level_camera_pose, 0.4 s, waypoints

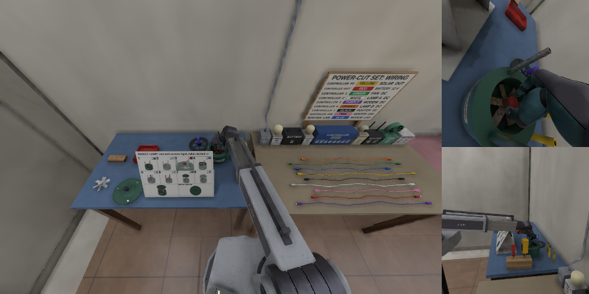R -20 808 663, 18 98 12, -92 12 38, 4, tips 15 30 122, 16 64 123, 7 34 81, -9 30 74, -17 31 65. Base. Camera 893, 0 77 64, 100 0 0
R495702416518598512408512538004t500500500i500500500m500500500r500500500l500500500 B500500500

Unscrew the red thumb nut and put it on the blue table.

R495702415502598520411511456000t501512497i502488498m500498493r500498494l501499495
